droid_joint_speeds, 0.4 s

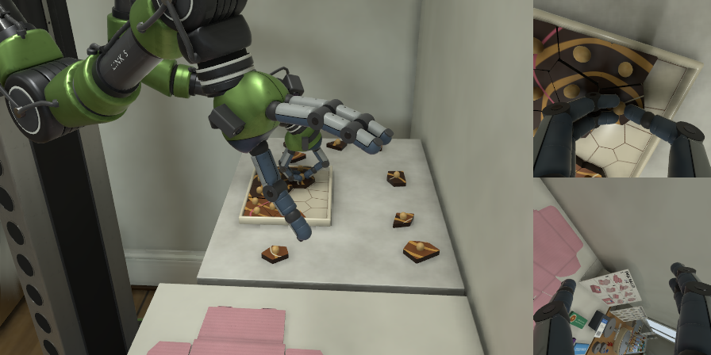R joints 1 34 92 0 -108 -1, 775 -233 418, 85 -1 -53, 53 1 85, 126, tips 0 -75 146, 12 74 147, -12 74 147. L joints 30 -17 95 -11 -40 -166, 351 395 17, -3 1 -100, 78 62 -1, 5, tips 0 11 128, 12 -12 130, -12 -11 130. Torso joints 796. Base. Camera 1006 -660 687, -52 71 -47, 82 57 -4

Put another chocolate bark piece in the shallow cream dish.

[0.00, 0.00, 0.00, 0.00, 0.00, 0.00, 0.00, 0.000, 0.000, 0.000, 0.000, 0.000, 0.000, 0.000, 0.000, 0.000, 0.00, -0.02, 0.09, 0.01, -0.06, -0.02, 0.93, 0.000, 0.012, 0.003, 0.000, -0.015, 0.005, 0.000, -0.012, 0.002, 0.000, 0.000, 0.000, 0.000]
